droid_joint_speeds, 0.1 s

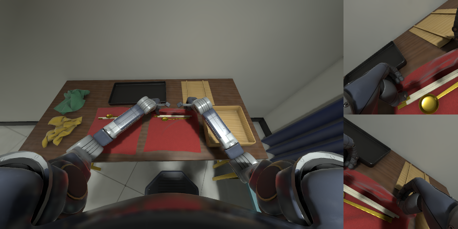R joints 34 26 -62 89 7 -64 34, 547 -108 48, 5 10 -99, 100 0 5, 0, tips 15 44 122, 21 57 125, 4 54 124, -12 52 121, -27 54 109. L joints 35 41 -81 81 17 -60 51, 554 91 22, -1 -10 -100, -100 0 1, 29, tips 14 -25 124, 21 -69 125, 4 -69 125, -12 -69 122, -27 -71 109. Torso joints 647. Base. Head 0 57. Camera 104 0 674, 54 0 -84, 0 -100 0

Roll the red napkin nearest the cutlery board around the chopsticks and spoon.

[0.00, 0.00, 0.00, 0.00, 0.00, 0.00, 0.00, 1.00, 0.000, 0.000, 0.000, 0.000, 0.000, 0.000, 0.000, 0.000, 0.000, 0.000, 0.000, 0.000, 0.000, 0.000, 0.000, -0.01, -0.05, -0.01, -0.08, -0.04, 0.08, 0.00, 0.70, 0.000, 0.000, 0.000, 0.000, 0.000, 0.000, 0.000, 0.000, 0.000, 0.000, 0.000, 0.000, 0.000, 0.000, 0.000, 0.000, 0.000, 0.000, 0.00, 0.00, 0.00]
